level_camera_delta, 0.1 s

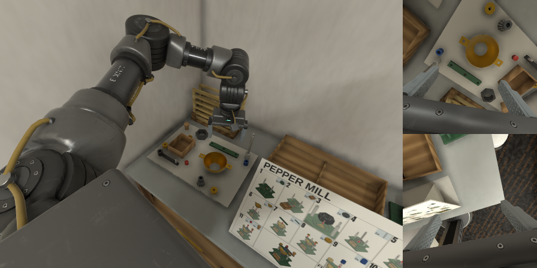R 584 355 19, 0 100 0, 74 0 -67, 110. L 96 502 508, 1 100 6, -99 0 16, 110. Base. Head 42 44. Camera 1520, 0 69 72, 100 0 0

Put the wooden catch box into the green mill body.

R500500500 L481517525501453500500 B500500500
